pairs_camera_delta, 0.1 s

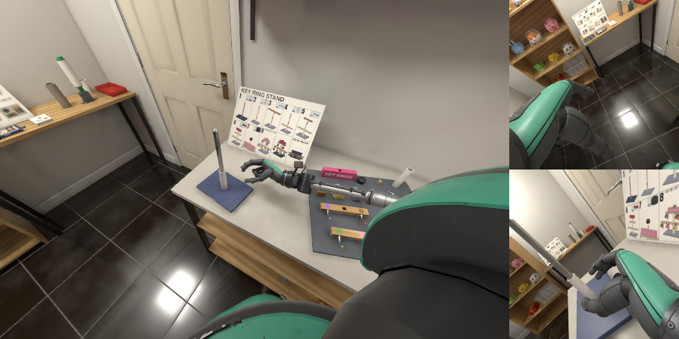R -32 17 647, -96 29 -3, -25 -76 60, 43, tips 15 18 125, 24 75 125, 6 75 125, -10 40 66, -22 39 59. L -519 113 16, 9 56 82, 86 37 -34, 96, tips 15 12 123, 21 -106 124, 4 -106 125, -13 -107 122, -28 -104 102. Base. Head -25 43. Camera 1379, 2 -70 -71

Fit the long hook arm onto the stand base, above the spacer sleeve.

R: position x=+54 y=+10 z=-17 rotation rx=+2.9 ry=+4.9 rz=-8.4 grip=+1 thumb thumb_x=+0 thumb_y=+0 thumb_z=+0 index index_x=+0 index_y=+0 index_z=+0 middle middle_x=+0 middle_y=+0 middle_z=+0 ring ring_x=+0 ring_y=+0 ring_z=+0 little little_x=+0 little_y=+1 little_z=+0 | L: position x=+0 y=+0 z=+0 | base forward=+0 left=+0 turn_left=+0.0 | head pan=-0.1 tilt=-0.1
